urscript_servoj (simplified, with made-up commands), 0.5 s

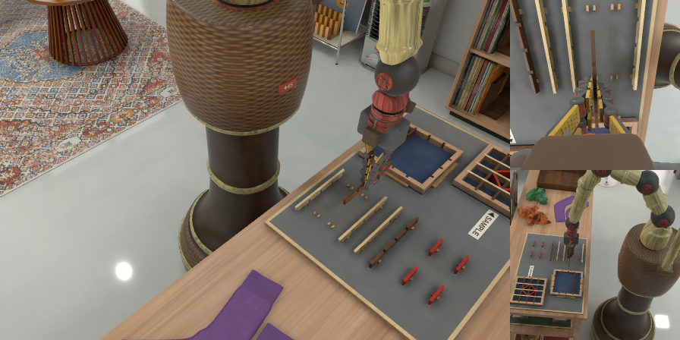R joints 2 36 32 101 -5 12 88, 513 -23 77, 0 -2 -100, -100 -9 0, 5. Torso joints 394. Base. Camera 917 -680 843, -55 44 -71, 63 78 0
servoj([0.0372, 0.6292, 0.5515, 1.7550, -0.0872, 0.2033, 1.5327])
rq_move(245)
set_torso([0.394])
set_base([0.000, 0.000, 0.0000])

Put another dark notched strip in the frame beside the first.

servoj([-0.2077, 0.6205, 0.5648, 1.7507, -0.0370, 0.2067, 1.7281])
rq_move(255)
